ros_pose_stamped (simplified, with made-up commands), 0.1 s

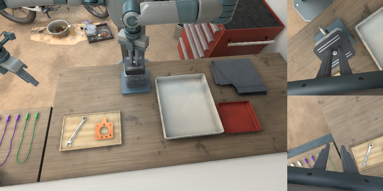R 559 -511 227, 0 0 -100, 52 85 0, 33. L 481 -20 216, 0 0 -100, 48 88 0, 18. Base. Camera 973 -44 813, -43 7 -90, 12 99 2
right_pose: {position: {x: 0.5587, y: -0.5111, z: 0.2266}, orientation: {x: -0.270, y: -0.963, z: 0.000, w: 0.001}}
right_gripper: {position: 0.0331}
left_pose: {position: {x: 0.4813, y: -0.0196, z: 0.2164}, orientation: {x: 0.247, y: 0.969, z: 0.000, w: 0.002}}
left_gripper: {position: 0.0181}
base: {forward: 0.0000, left: 0.0000, turn_left: 0.000}

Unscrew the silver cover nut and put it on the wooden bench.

right_pose: {position: {x: 0.5584, y: -0.5112, z: 0.2267}, orientation: {x: -0.270, y: -0.963, z: 0.001, w: 0.000}}
left_pose: {position: {x: 0.4805, y: -0.0203, z: 0.2166}, orientation: {x: 0.066, y: 0.998, z: 0.000, w: 0.001}}
left_gripper: {position: 0.0001}
base: {forward: 0.0000, left: -0.0002, turn_left: 0.000}
